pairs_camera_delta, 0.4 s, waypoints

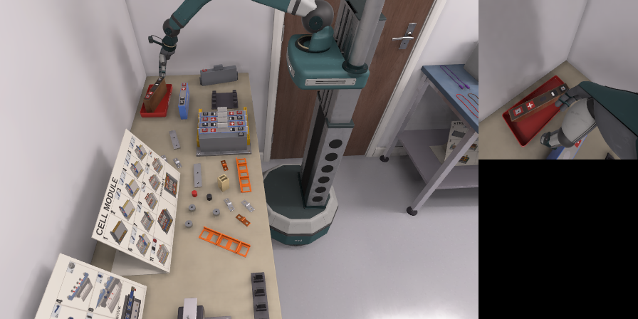R -378 -417 1427, -15 95 28, -31 -32 90, 59, tips 15 10 124, 21 84 126, 4 84 126. Base. Camera 936, -1 -67 -74

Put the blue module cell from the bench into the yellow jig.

position x=+27 y=+4 z=-4 rotation rx=-9.1 ry=+20.4 rz=+17.9 grip=+1 thumb thumb_x=+0 thumb_y=+0 thumb_z=+0 index index_x=+0 index_y=+0 index_z=+0 middle middle_x=+0 middle_y=+0 middle_z=+0 | base forward=+0 left=+0 turn_left=+0.0
